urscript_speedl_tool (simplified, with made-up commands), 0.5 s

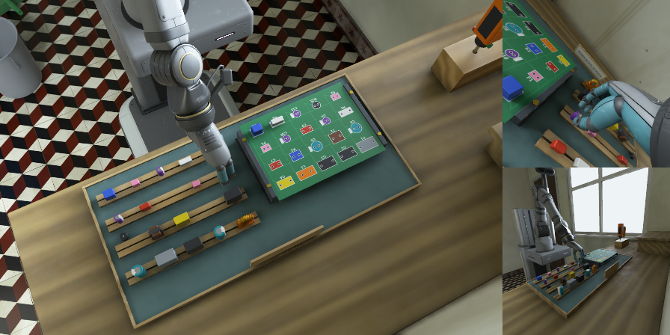R -53 742 307, 0 100 -1, 44 -1 -90, 18, tips 13 24 105, 20 54 105, 5 54 105. Base. Camera 796, 0 92 38, 100 -1 0

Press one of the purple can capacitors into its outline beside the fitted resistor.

speedl(in_tool([0.000, -0.001, 0.015, 0.00, 0.00, 0.00]), a=5)
rq_move(249)
set_thumb([0.001, 0.020, 0.001])
set_index([0.000, -0.014, 0.000])
set_middle([0.000, -0.015, 0.000])
set_base([0.000, 0.000, 0.000])
